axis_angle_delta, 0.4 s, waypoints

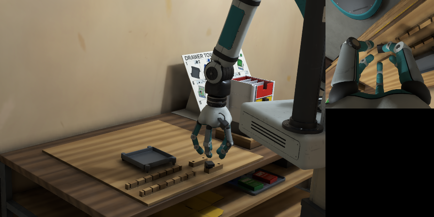R 378 167 886, 0 0 -100, 92 40 0, 54, tips 0 -36 147, 23 -8 147, 20 28 147, -20 28 147, -23 -7 147. Base. Camera -932 890 1447, 89 -37 -28, -37 -93 5

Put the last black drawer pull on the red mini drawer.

position: 0.0 0.2 -1.2; rotation: -0.01 0.01 -1.00 12.7; gripper: 5.4; thumb: 0.0 0.0 0.0; index: 0.0 0.0 0.0; middle: 0.0 0.0 0.0; ring: 0.0 0.0 0.0; little: 0.0 0.0 0.0
base: 0.0 0.0 0.0
